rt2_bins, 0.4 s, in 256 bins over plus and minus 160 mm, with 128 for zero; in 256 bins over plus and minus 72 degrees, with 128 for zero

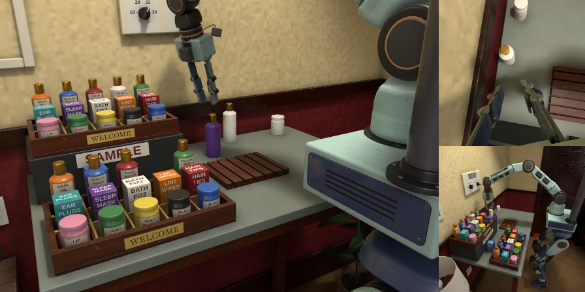R 662 49 970, 10 -27 -96, -93 -38 1, 38. Base. Camera -311 536 1192, 83 -45 -33, -48 -88 -2

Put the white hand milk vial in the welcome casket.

0 135 125 125 127 128 129 185 128 128 128
